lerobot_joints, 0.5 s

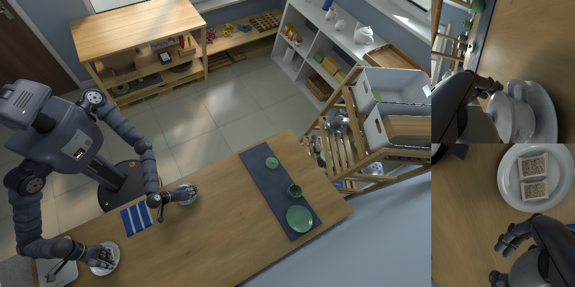R joints 3 46 12 127 -135 94 19, 496 -394 151, 94 0 -33, -33 0 -94, 25, tips 14 27 125, 24 66 125, 6 67 125, -10 40 66, -21 39 60. L joints 56 -10 -55 54 -11 -104 55, 632 36 51, -10 45 -89, -92 -39 -9, 96, tips 15 12 123, 21 -103 125, 4 -105 125, -12 -106 122, -28 -103 103. Torso joints 717. Base. Camera 884 -155 1201, -17 42 -89, 92 38 1
{"right_j1.pos": 3.2, "right_j2.pos": 46.2, "right_j3.pos": 12.0, "right_j4.pos": 127.3, "right_j5.pos": -134.5, "right_j6.pos": 93.8, "right_j7.pos": 18.9, "right_grip.pos": 26, "right_thumb_x.pos": 14.4, "right_thumb_y.pos": 26.8, "right_thumb_z.pos": 124.6, "right_index_x.pos": 23.8, "right_index_y.pos": 66.5, "right_index_z.pos": 125.1, "right_middle_x.pos": 6.4, "right_middle_y.pos": 66.6, "right_middle_z.pos": 125.5, "right_ring_x.pos": -9.8, "right_ring_y.pos": 40.1, "right_ring_z.pos": 65.7, "right_little_x.pos": -21.5, "right_little_y.pos": 39.0, "right_little_z.pos": 59.6, "left_j1.pos": 56.0, "left_j2.pos": -10.4, "left_j3.pos": -55.1, "left_j4.pos": 54.4, "left_j5.pos": -11.0, "left_j6.pos": -103.9, "left_j7.pos": 55.1, "left_grip.pos": 100, "left_thumb_x.pos": 14.8, "left_thumb_y.pos": 11.9, "left_thumb_z.pos": 122.9, "left_index_x.pos": 20.9, "left_index_y.pos": -103.3, "left_index_z.pos": 125.0, "left_middle_x.pos": 3.6, "left_middle_y.pos": -105.3, "left_middle_z.pos": 125.3, "left_ring_x.pos": -12.3, "left_ring_y.pos": -105.9, "left_ring_z.pos": 121.5, "left_little_x.pos": -27.7, "left_little_y.pos": -102.6, "left_little_z.pos": 103.2, "t1.pos": 717.1, "forward.pos": 0.0, "left.pos": 0.0, "turn_left.pos": 0.0}

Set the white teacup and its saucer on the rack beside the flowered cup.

{"right_j1.pos": 3.1, "right_j2.pos": 46.2, "right_j3.pos": 12.0, "right_j4.pos": 127.3, "right_j5.pos": -134.5, "right_j6.pos": 93.7, "right_j7.pos": 18.9, "right_grip.pos": 26, "right_thumb_x.pos": 14.5, "right_thumb_y.pos": 26.8, "right_thumb_z.pos": 124.7, "right_index_x.pos": 23.6, "right_index_y.pos": 65.8, "right_index_z.pos": 125.6, "right_middle_x.pos": 6.4, "right_middle_y.pos": 67.2, "right_middle_z.pos": 125.4, "right_ring_x.pos": -9.9, "right_ring_y.pos": 40.2, "right_ring_z.pos": 65.5, "right_little_x.pos": -21.2, "right_little_y.pos": 39.0, "right_little_z.pos": 59.6, "left_j1.pos": 55.9, "left_j2.pos": -10.4, "left_j3.pos": -55.0, "left_j4.pos": 54.6, "left_j5.pos": -11.0, "left_j6.pos": -104.0, "left_j7.pos": 55.0, "left_grip.pos": 86, "left_thumb_x.pos": 14.9, "left_thumb_y.pos": -1.1, "left_thumb_z.pos": 124.2, "left_index_x.pos": 20.8, "left_index_y.pos": -101.6, "left_index_z.pos": 124.8, "left_middle_x.pos": 3.6, "left_middle_y.pos": -97.9, "left_middle_z.pos": 125.2, "left_ring_x.pos": -12.2, "left_ring_y.pos": -98.3, "left_ring_z.pos": 121.6, "left_little_x.pos": -27.4, "left_little_y.pos": -94.6, "left_little_z.pos": 106.8, "t1.pos": 717.0, "forward.pos": 0.0, "left.pos": 0.0, "turn_left.pos": 0.0}
